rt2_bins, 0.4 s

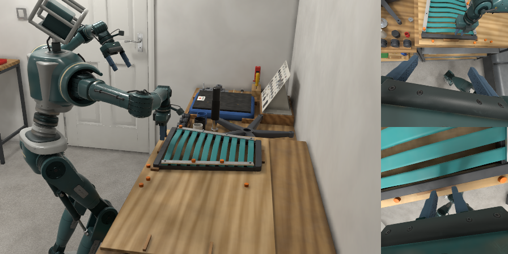R 373 -327 892, 0 0 -100, -71 -71 0, 32. L 323 -37 1160, 26 -54 -80, -86 -51 7, 110. Base. Camera -542 -1752 1641, 55 74 -38, 81 -59 3

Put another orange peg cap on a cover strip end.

0 66 86 126 128 128 128 181 128 128 128 128 128 128 0 128 128 128
